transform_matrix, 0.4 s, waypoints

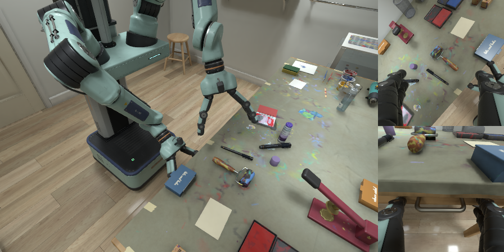R 707 -201 677, 83 -3 -56, -4 -100 0, 152, tips 0 -92 177, 15 91 178, -15 90 178. L 764 -105 923, 46 -12 -88, -68 -69 -26, 152, tips 0 92 177, 15 -91 178, -15 -91 178. Camera 956 -591 1371, -43 60 -68, 79 61 4
right matrix: 0.562 -0.042 0.826 0.707 -0.024 -0.999 -0.035 -0.201 0.827 -0.001 -0.562 0.677; gripper: 0.152; thumb: 0.000 -0.092 0.177; index: 0.015 0.091 0.178; middle: -0.015 0.090 0.178
left matrix: 0.574 -0.679 0.457 0.764 -0.719 -0.685 -0.116 -0.105 0.392 -0.262 -0.882 0.923; gripper: 0.152; thumb: 0.000 0.092 0.177; index: 0.015 -0.091 0.178; middle: -0.015 -0.091 0.178

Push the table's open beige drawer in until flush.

right matrix: 0.562 -0.042 0.826 0.715 -0.025 -0.999 -0.035 -0.202 0.827 -0.001 -0.563 0.678; gripper: 0.146; thumb: 0.000 -0.090 0.177; index: 0.015 0.088 0.178
left matrix: 0.574 -0.679 0.457 0.764 -0.718 -0.686 -0.116 -0.105 0.393 -0.262 -0.882 0.924
